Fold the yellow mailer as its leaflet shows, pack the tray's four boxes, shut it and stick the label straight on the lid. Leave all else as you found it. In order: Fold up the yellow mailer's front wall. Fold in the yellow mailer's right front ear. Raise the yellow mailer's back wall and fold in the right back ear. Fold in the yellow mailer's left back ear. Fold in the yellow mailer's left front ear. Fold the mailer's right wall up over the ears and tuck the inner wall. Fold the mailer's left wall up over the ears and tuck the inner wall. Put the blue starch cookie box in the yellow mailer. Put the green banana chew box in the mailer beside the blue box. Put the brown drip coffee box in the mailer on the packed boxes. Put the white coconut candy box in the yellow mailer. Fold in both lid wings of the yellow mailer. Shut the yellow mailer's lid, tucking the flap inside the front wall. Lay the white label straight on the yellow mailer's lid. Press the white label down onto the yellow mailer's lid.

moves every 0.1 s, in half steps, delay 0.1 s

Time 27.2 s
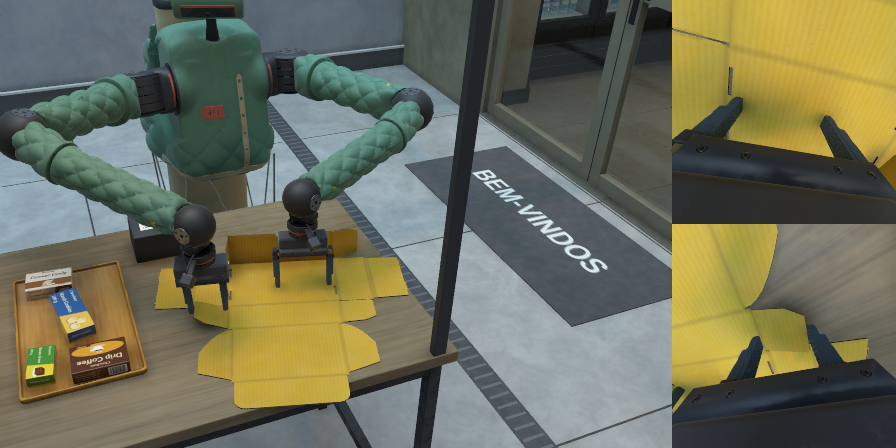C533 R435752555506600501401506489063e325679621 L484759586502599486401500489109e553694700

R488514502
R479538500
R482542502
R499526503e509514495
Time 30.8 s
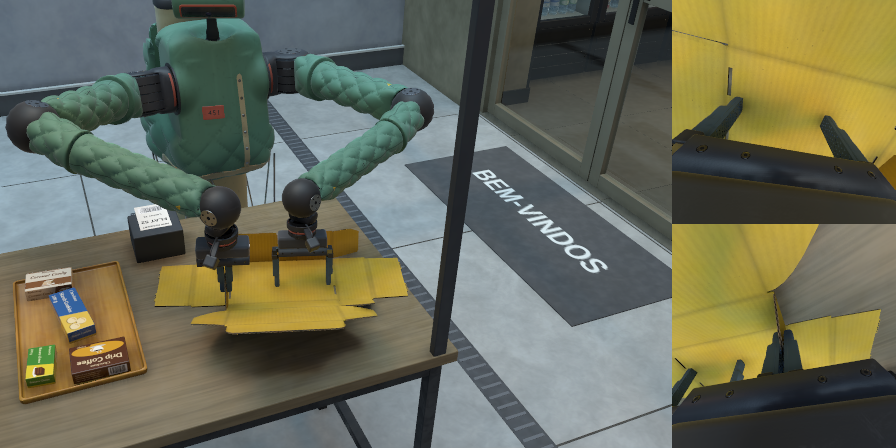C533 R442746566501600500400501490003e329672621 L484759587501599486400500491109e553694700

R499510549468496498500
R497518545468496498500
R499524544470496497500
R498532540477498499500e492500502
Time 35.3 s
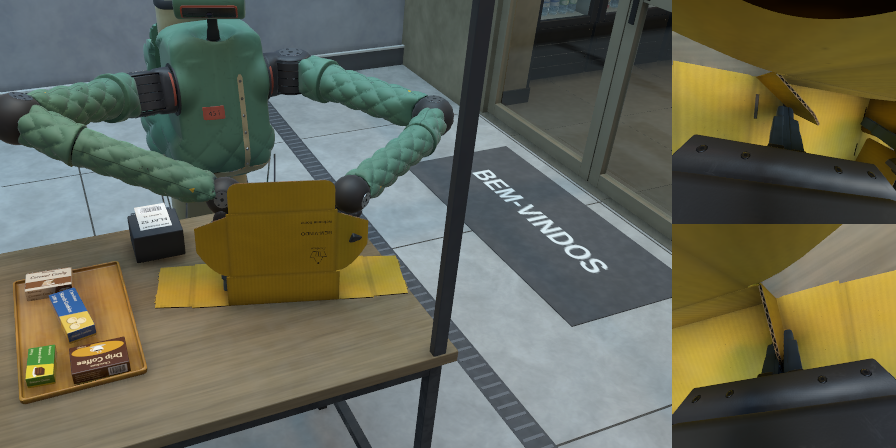C533 R442758579504594466400500491003e321671624 L492755580470588464406466497000e567706713

L490498488
hold
hold
hold
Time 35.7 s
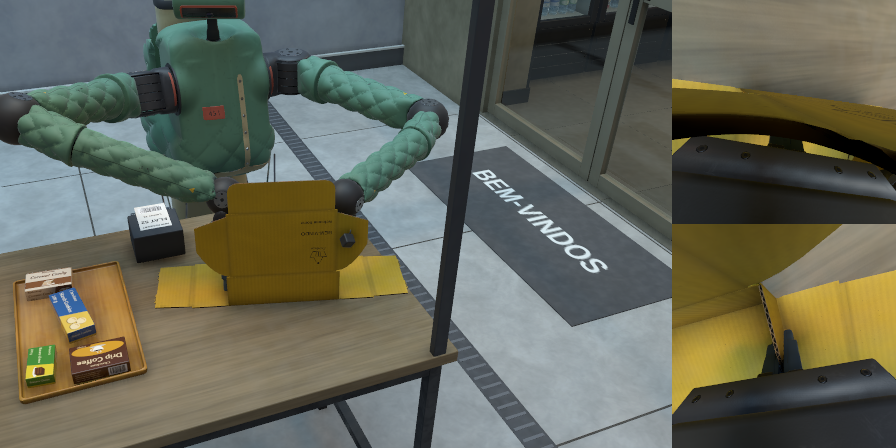C533 R442758579504594466400500491003e321671624 L491755578470588464406466497000e565706711

L531498532
L562500562e549508556
L592498572505500496500e552496565
L593494563514500491500
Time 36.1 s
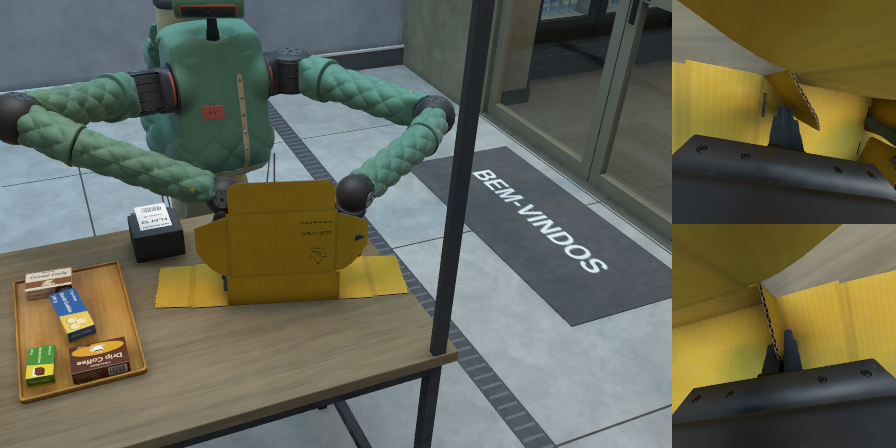C533 R442758579504594466400500491003e321671623 L501755588470589464406467497000e574705721

L595492562524500484500
L588486566527502481500e517472526
L578490580512500479500e533476552
L564494591493498483500e549486581
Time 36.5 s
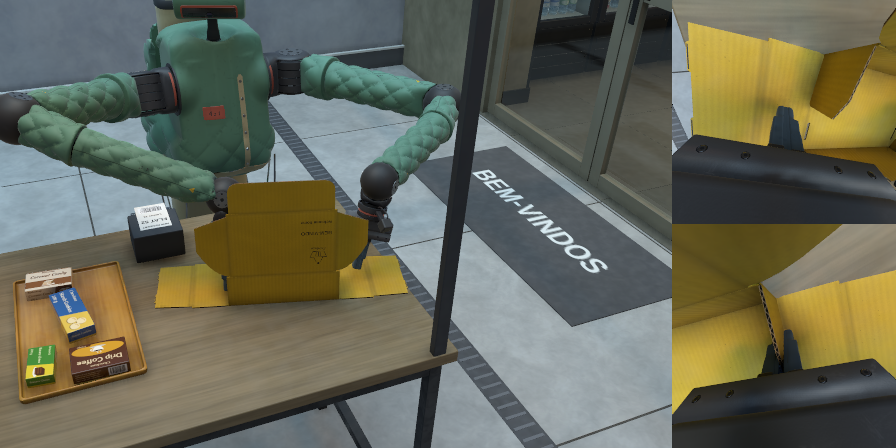C533 R442758579504594466400501491003e321670623 L519754602482596477402480493000e580700731

L547500601483496486500
L529500604482496491500
L502500604484498495500
L477506600487500498500e531508576
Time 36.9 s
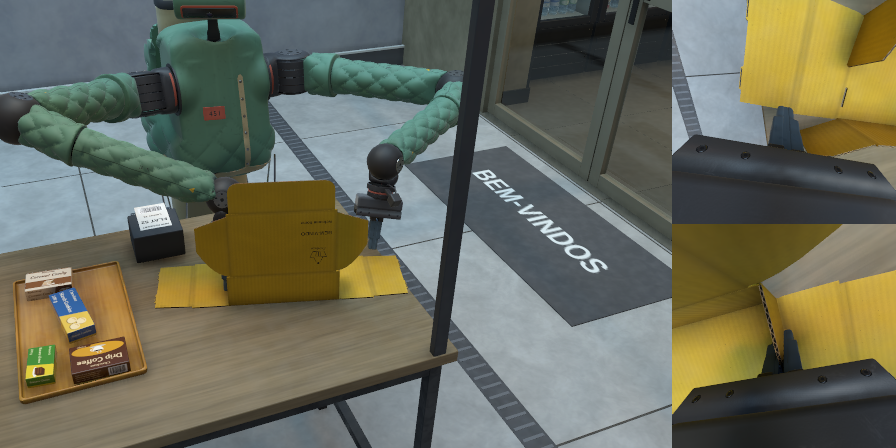C533 R442758579504594466400500491003e321671624 L526754623490593465401486493000e591700753

L451504570
L434502538497500499500
L429502493
L443502459
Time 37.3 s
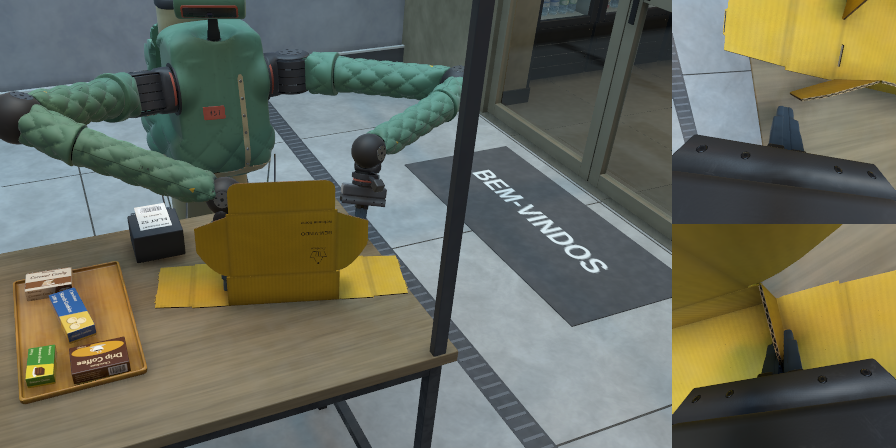C533 R442758579504594466400500491003e321671624 L514755632490592461401487493000e592699756

L479500440
L513498435501500502500e481506454
L524496430503500501500e478502450
L518496423509500501500e465498429
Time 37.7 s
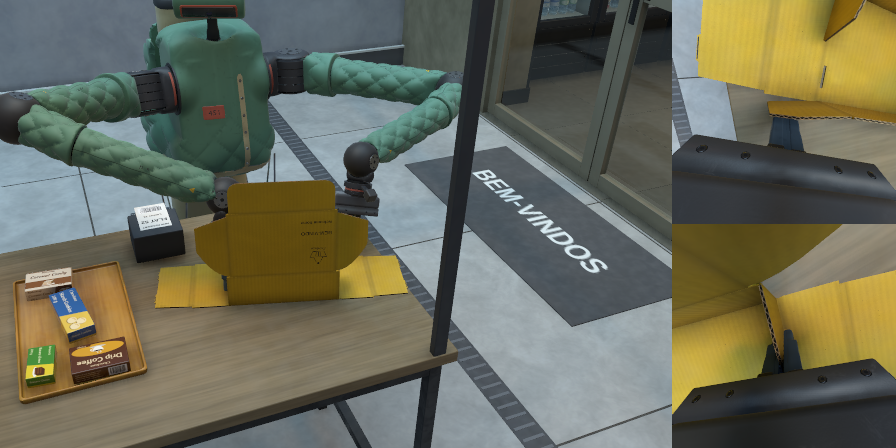C533 R442758579503594466400500491003e321671623 L514755618490592462401486493000e588699745

L495498424521502502500
L474496426530502503500
L449496439534502502500
L434498456532502502500
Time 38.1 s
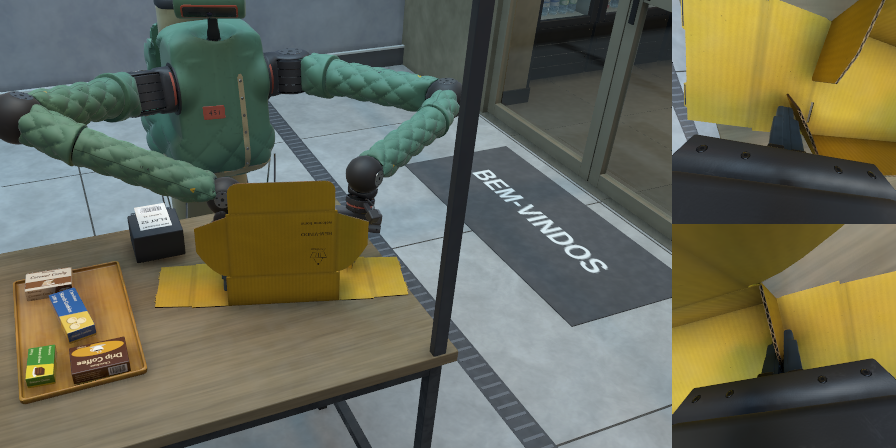C533 R442758579503594466400500491003e321671623 L510756603487597481401486491000e576698725

L424496480523502501500e437496419
L423498503513502500500e456492449
L427496527
L438498543
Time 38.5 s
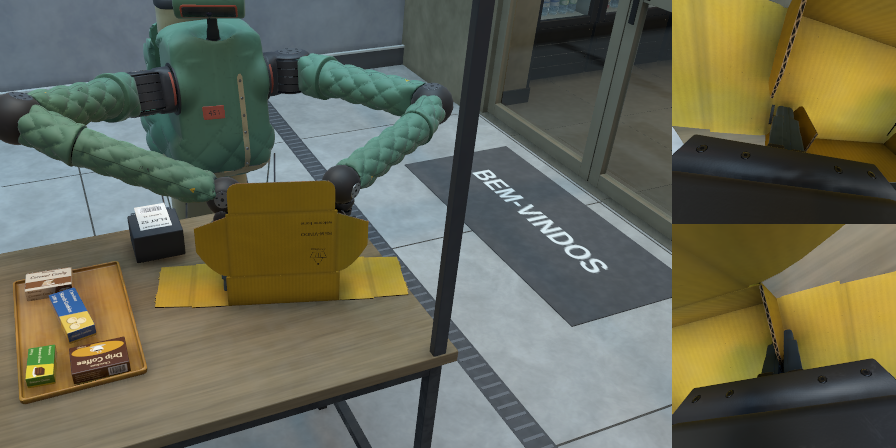C533 R442758579503594466400501491003e321671623 L494756602487599493401486491000e567696714

L463498535
L486498515
hold
hold
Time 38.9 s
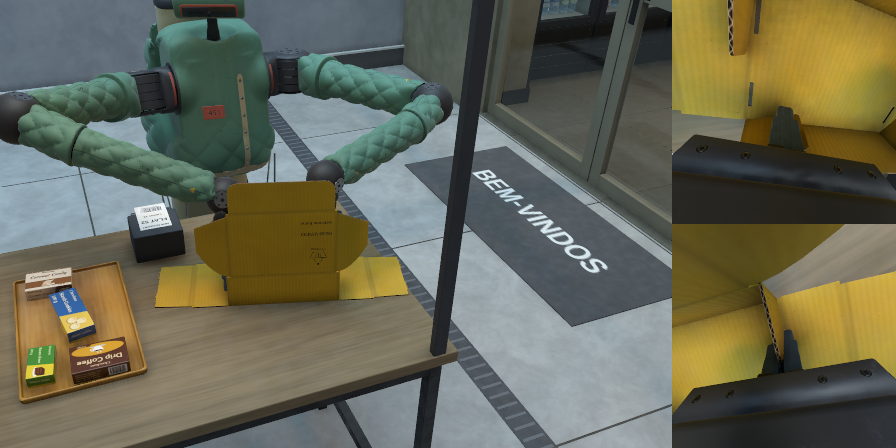C533 R442758579503594466400501491003e321671623 L489756606487599493401486491000e568696714

L496496495501498496540
L493494490501496489540
L496492480495496485540
L509490474486498483540
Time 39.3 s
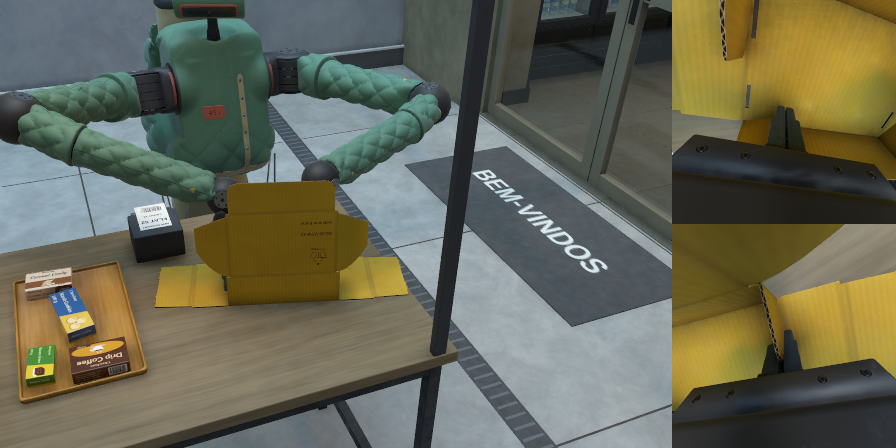C533 R442758579504594466400501491003e321671623 L488755604493599492401492489023e565693711

L534488476478498484537
L559488481473498488500e520492523
L570486482470500493500
L562486483473500494485
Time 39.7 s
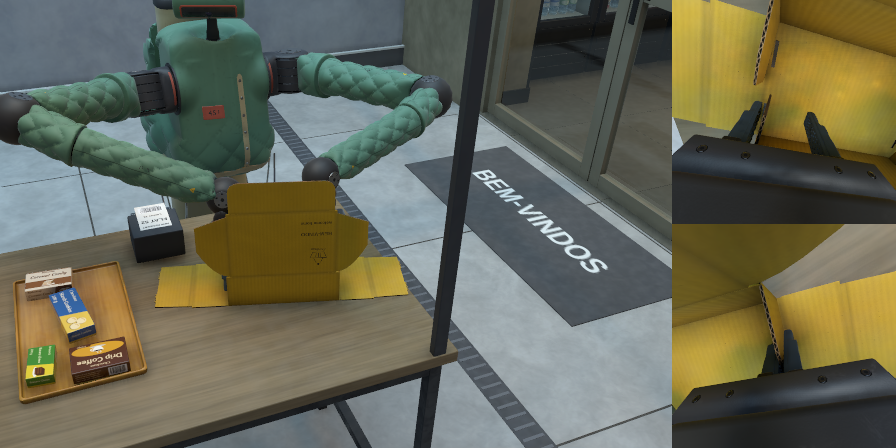C533 R442758579504594466400501491003e321671623 L498753599502597474401499489060e569690716

L536490476478500497500
L514492470483500499500
L500494479489500499500
hold
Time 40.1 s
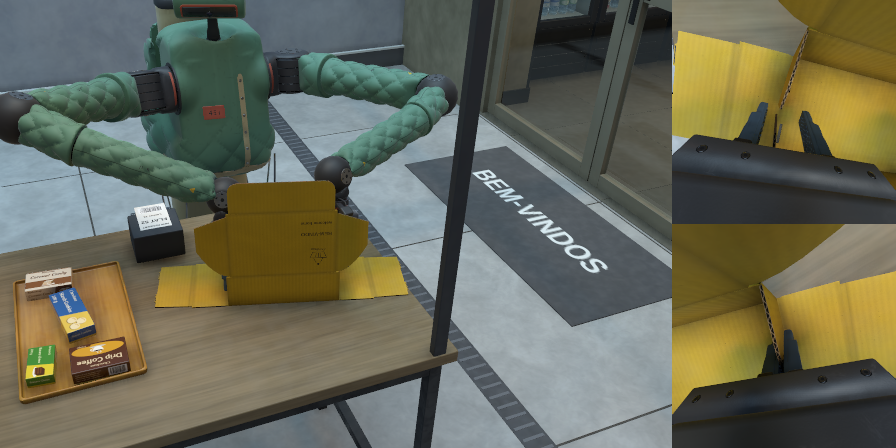C533 R442758579503594466400501491003e321671623 L503752593504593463401500489045e571692719

L500496500
L501498502500500500460
L501498502500500500460
L501498502500500500476
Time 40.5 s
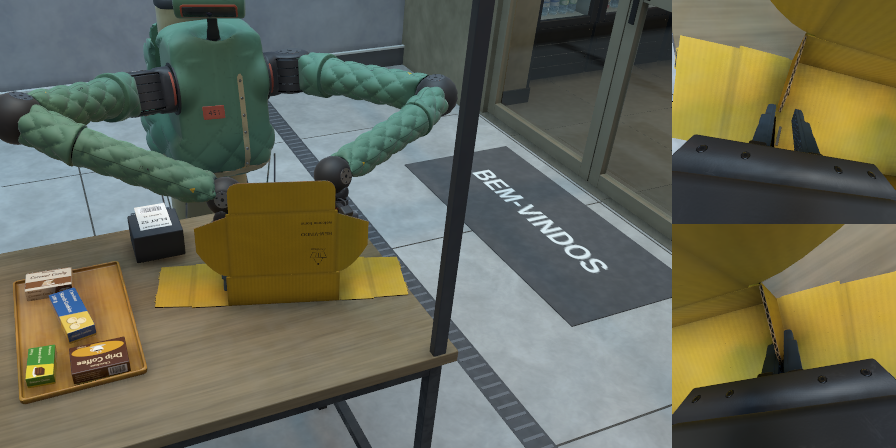C533 R442758579503594466400501491003e321671623 L503751593504593462401500489003e571691719

hold
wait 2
L499510498
L499522496
L501534496e491520486
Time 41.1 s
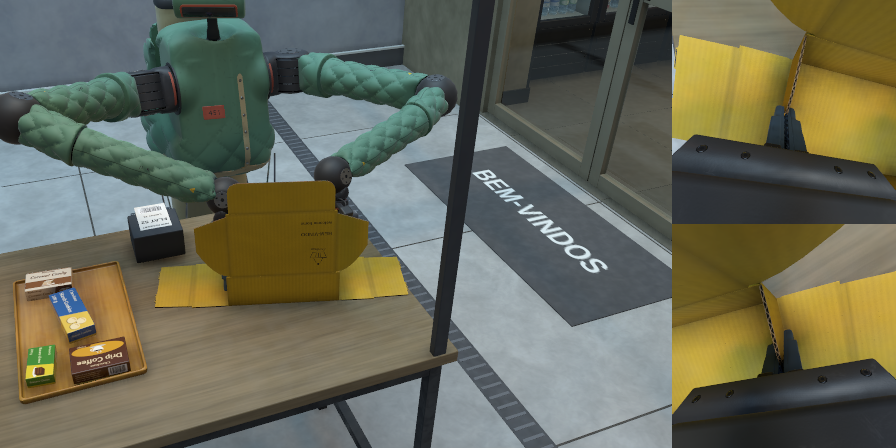C533 R442758579503594466400501491003e321671623 L503752593504593462401500489003e571692719

L502546493
L500550494
L500548494
L499536498
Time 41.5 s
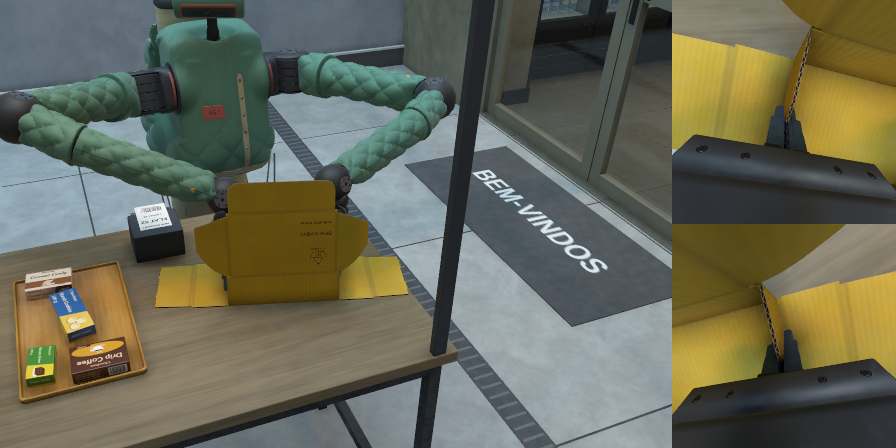C533 R442758579503594466400500491003e321671623 L503758592504592462401500489003e570695717

L500524500
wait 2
R499508503502500499540
R499500503502500499540
R499494503502500499540
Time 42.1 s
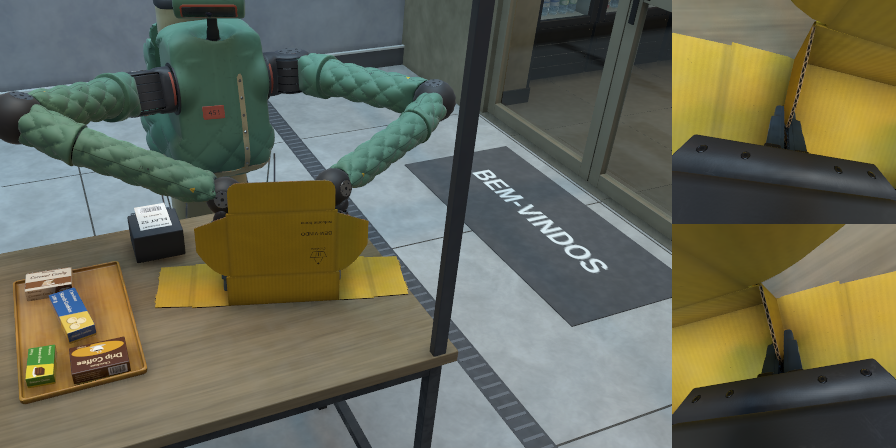C533 R442758579504594466400501491003e321671623 L503758592504593462401500489003e570695717

R503488503500500500533
R526482511500498500500
R552482517500494500500e553494487
R568488508e570494484
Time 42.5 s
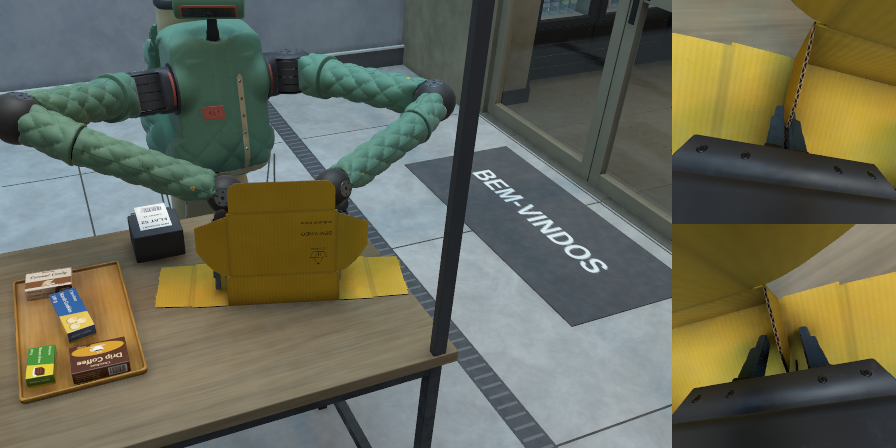C533 R445756580504594466400501490043e325670623 L503758592504593462401500489003e570695717

R567494491e577498484
R561496474e574512483
R552496465e565514486
R534496475
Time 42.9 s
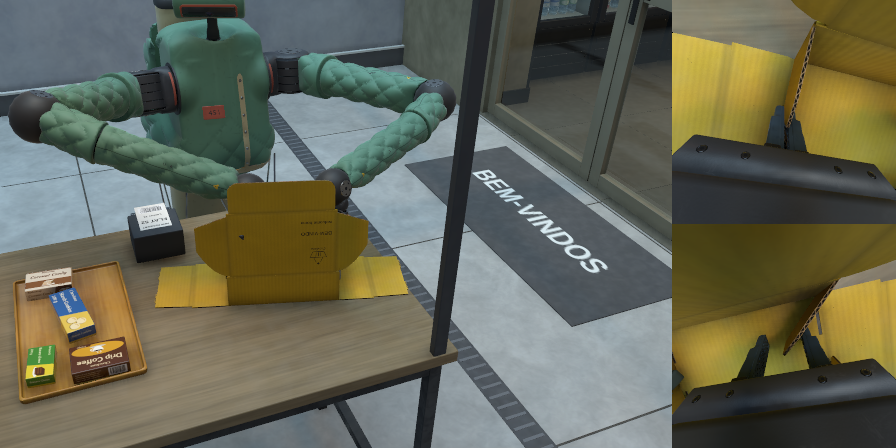C533 R458756577504594466401500489046e338669620 L503758592504593462401500489003e570695717

hold
hold
R498498501
hold
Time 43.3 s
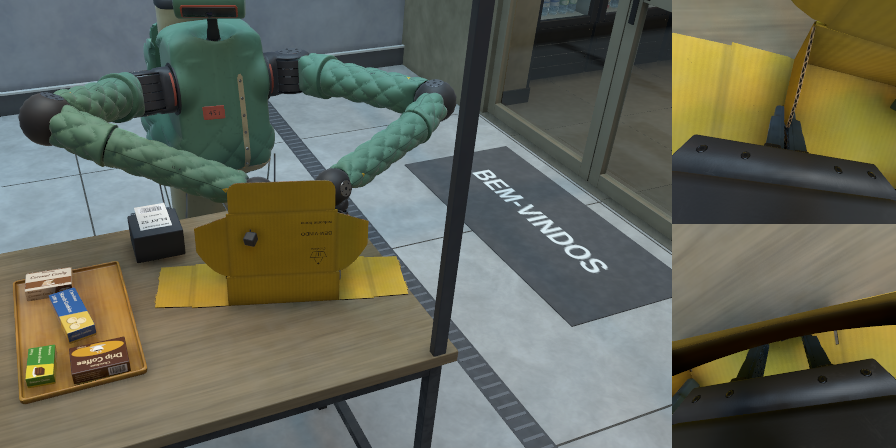C533 R461755575504594466401501489045e339669620 L503758592504593462401500489003e570695717

hold
hold
R492456513504500501500
R481414525509500501460
R472398530511500501460e475468514
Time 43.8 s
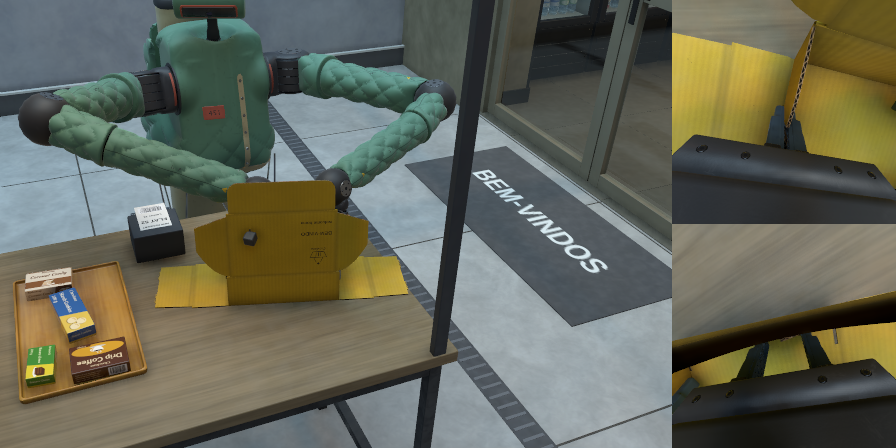C533 R460750576504595468401501489045e336667621 L503758592504593462401500489003e570695717

R463410529513500500462e467474515
R439438519512500492500e433498515
R416470508512498484500e399524518
R398490501512496479500
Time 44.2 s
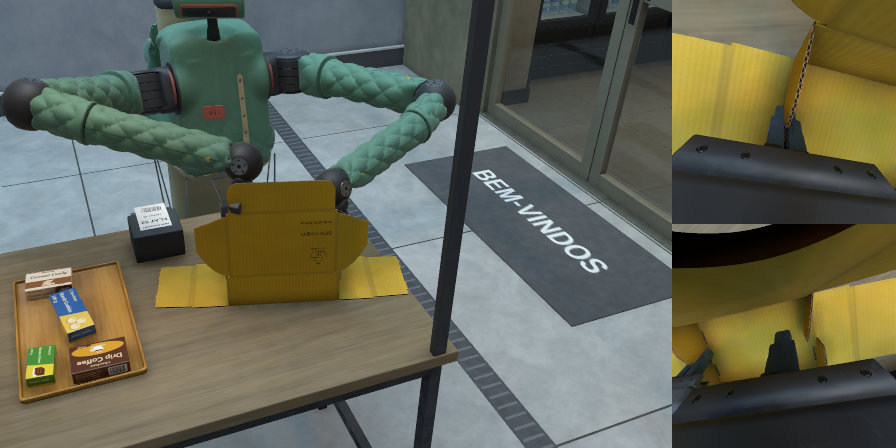C533 R450735581508597476401505489000e321664626 L503758592504593462401500489003e570695717

R390498497512496477500
R390504497510498478500e379556534
R392506497510498478500e385554541
R393512492508498479500e391558545
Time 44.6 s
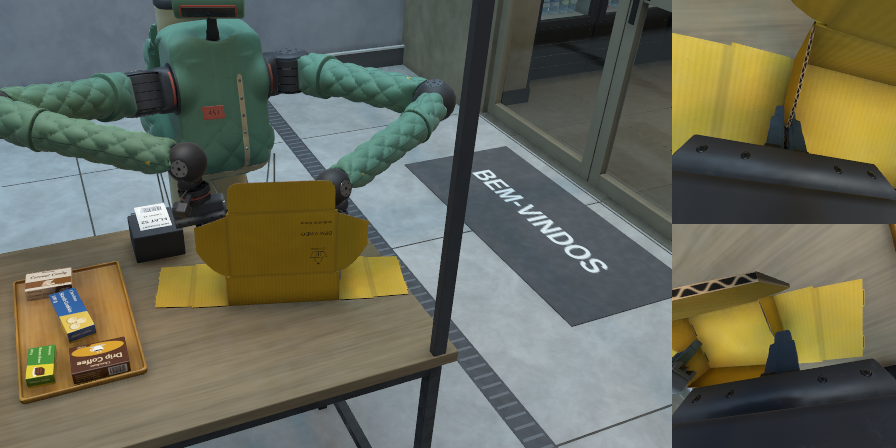C533 R427735580524596484403522487000e293675634 L503758592504592462401500489003e570695718

R395518487503498478500e396564550
R397524486503498478500e402562554
R403532487503498478500e416562552 L501518502501500502500
R417550489503498476500e424562551 L501514502499500511500
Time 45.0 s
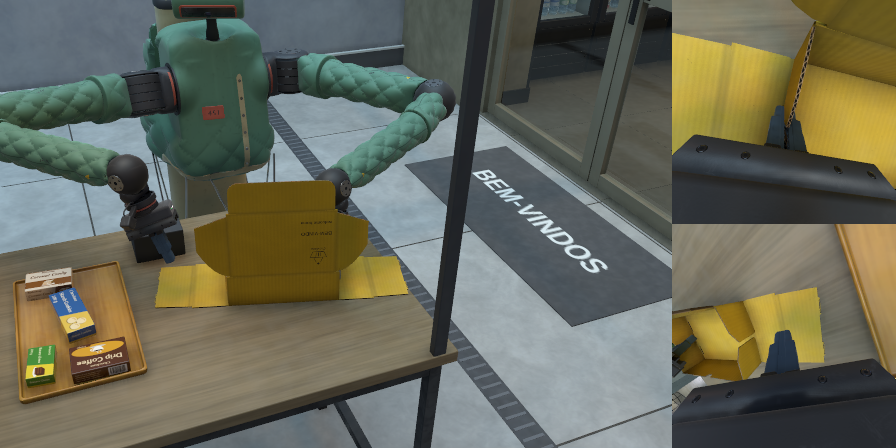C533 R405740577539591488408538487000e270688646 L503758592504592462401500489003e570695718

R437564493501498477500e446554540 L501510502498500520500
R463548497501498483500 L501508502498500526500
R494516502 L499504503499500523500
R533498504 L501504502499500515500
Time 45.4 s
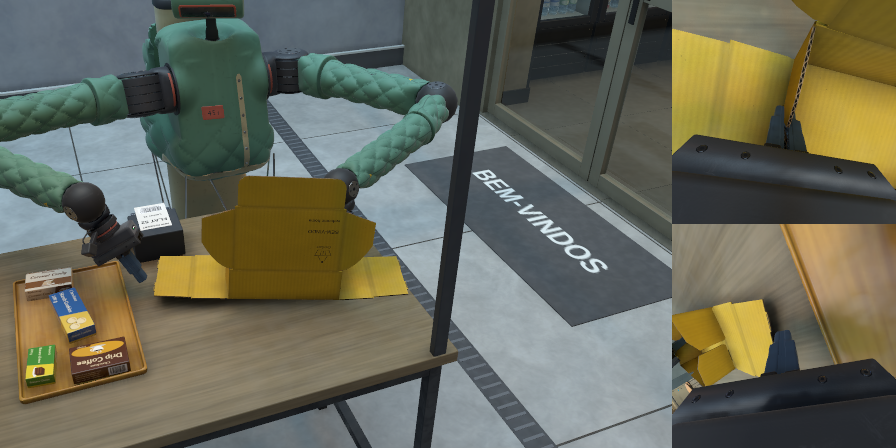C533 R394750575552585490415550486000e261695653 L503758592492592461401487489003e574700722

R559496508
R556486510499500504500 L499508503502500493500
R538476507500500506500 L498512501503500482500
R527468506500502506500 L496516501503502478500
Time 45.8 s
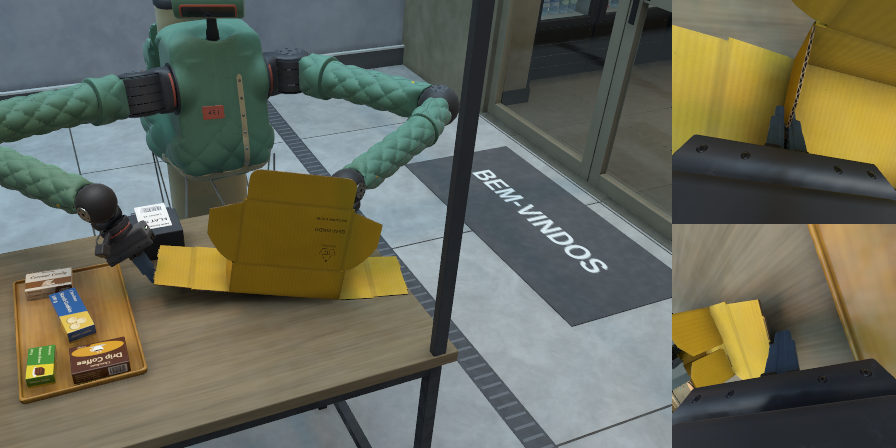C533 R402749576550586489414549486000e267693648 L503758592493592461401488489003e573698720

R533466506499502509500 L496518501502502480500e476488472
R542452506498500513500 L499518503503500489500
R552434506498500521500e570444457
R563432507496502528500e589432451
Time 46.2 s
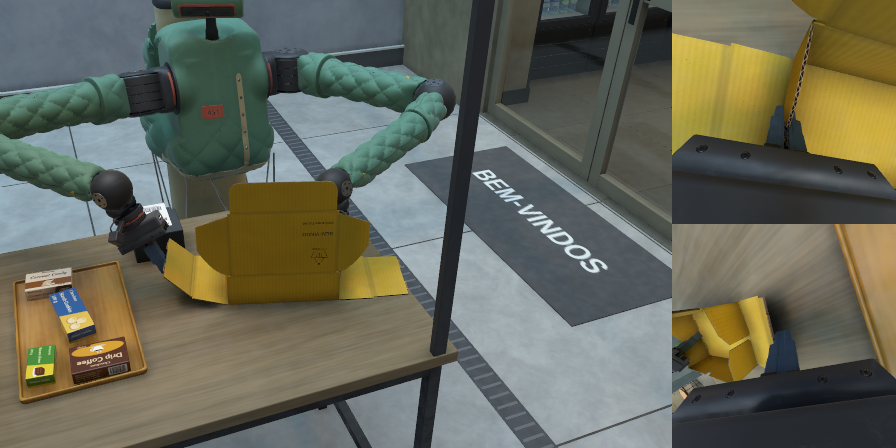C533 R410741577544589489410542486000e277685642 L503758591504592462401499489003e571695718

R570436509496504533500e602426451
R577450511497504530500e614434449
R577462511498502526500e609446455
R551480509499500515500e574470470
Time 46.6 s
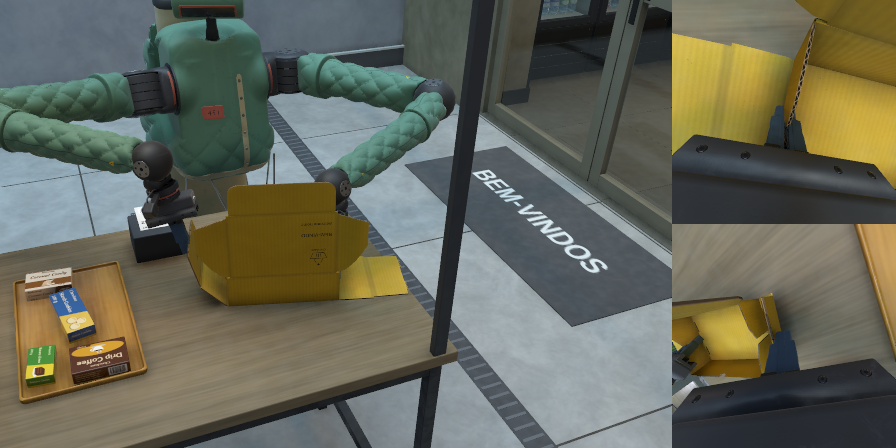C533 R424729579524596486403522488000e297671633 L503758591504592462401500489003e570695717

Re532490488
R501498502
hold
R507496502500500500520
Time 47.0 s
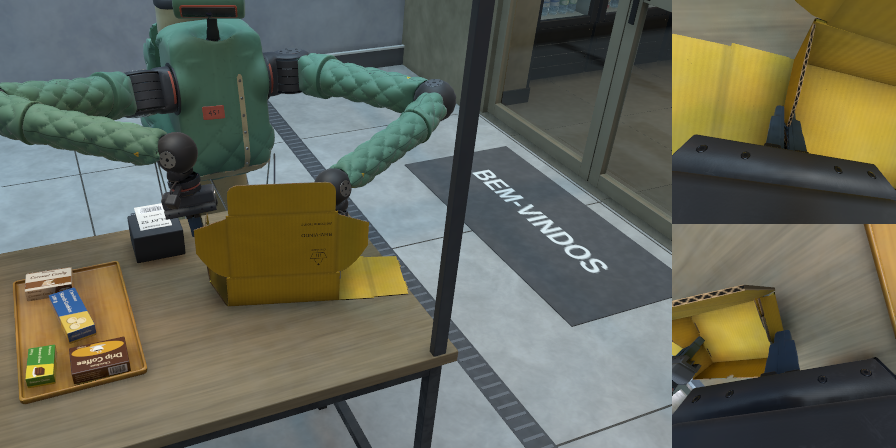C533 R428728579519597485402518488000e300669632 L503758591504592462401500489003e570695717

R527492504499500503500
R545490504498500507540
R554504506494500506540
R548522506490500501522
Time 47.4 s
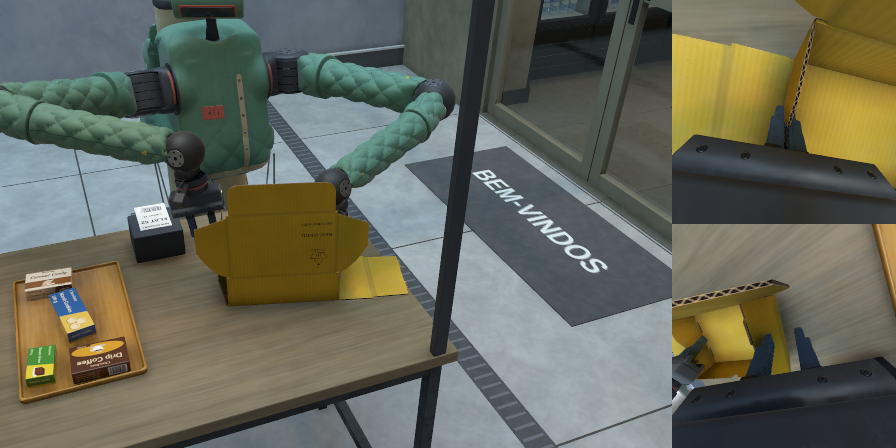C533 R435727580517597485402515487051e308667629 L503758591504592462401500489003e570695718

R540536506489500499500e539504483
R538542507490502501500e543504482
R533544506488502510500e555498481
R527546506485502517493e567494481
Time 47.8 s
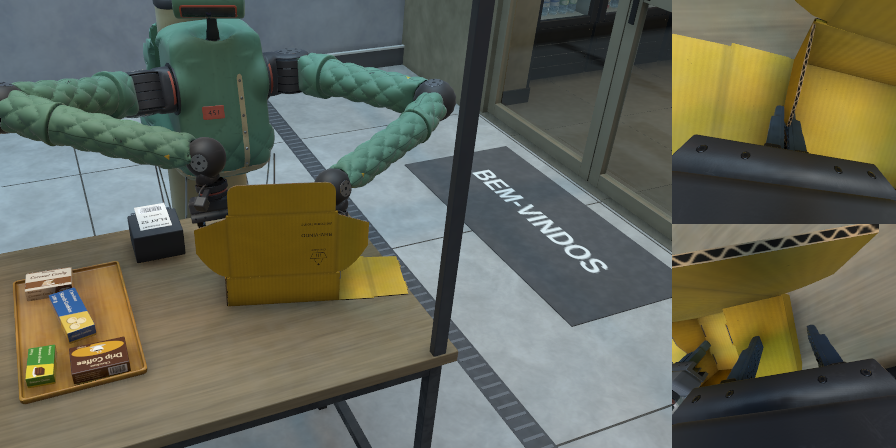C533 R443735580516596477402513487062e315666627 L503758591504592462401500489003e570694717

R518544505483502518500e560494483
R510542505483502514487e546504485
R501542502485502507500e526508490
R494544502485500500500
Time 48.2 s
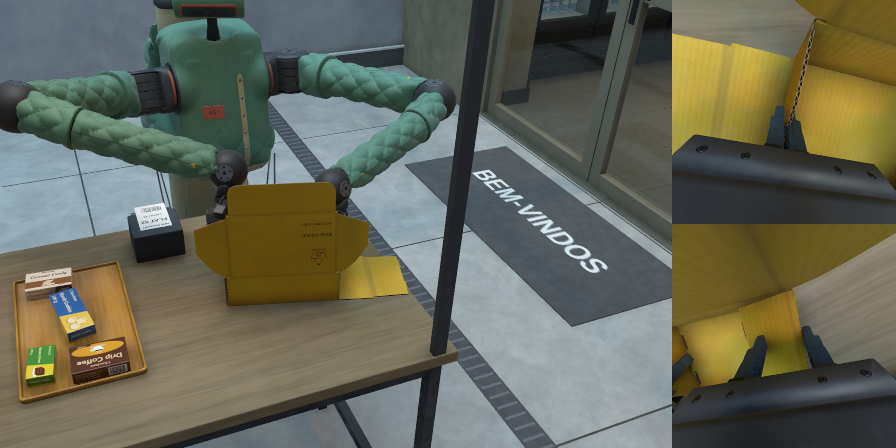C533 R446744581505594466401501488049e323665625 L503758591504592462401500489003e570694717

R492546501487500500500
R492542501492500501500
R496524501496500499500
R499510503498500501497
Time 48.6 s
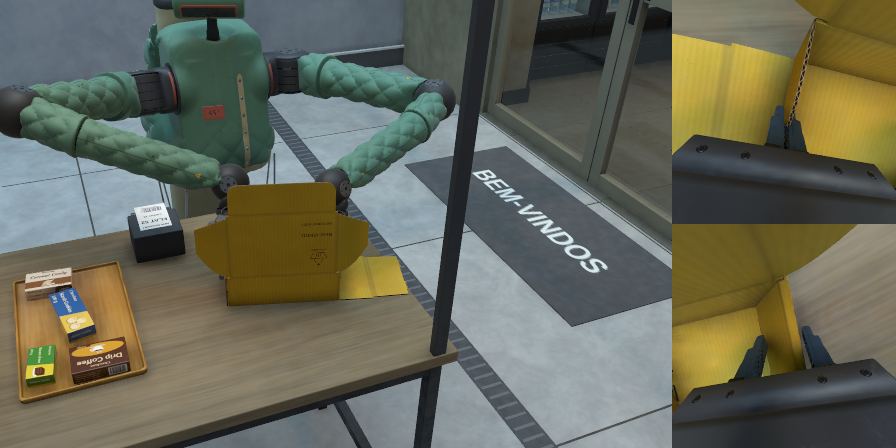C533 R445753581505591459401501488050e322668624 L503758591504592462401500489003e570694717

hold
hold
hold
hold
R492496501500500500460
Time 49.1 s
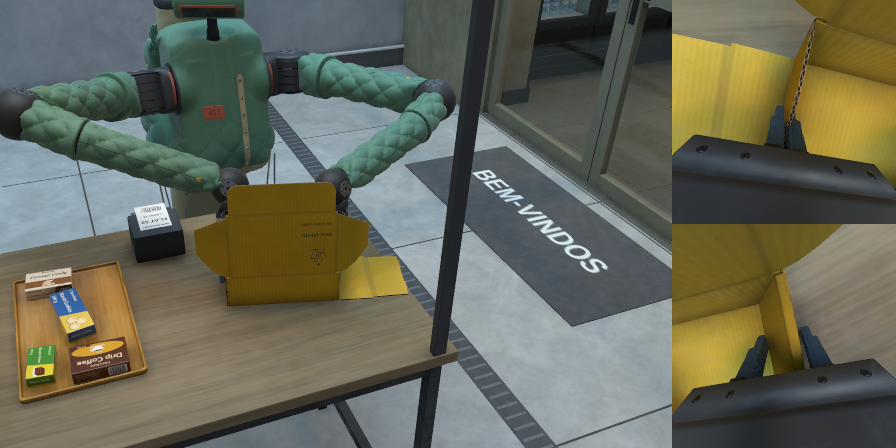C533 R445754581505591458401500488047e322668624 L503758591504592462401500489003e570694717

R485496500500500500460
R485496500500500500490 L499518503
R485500500501500502490e502500499
R487498500499500503490e504500499
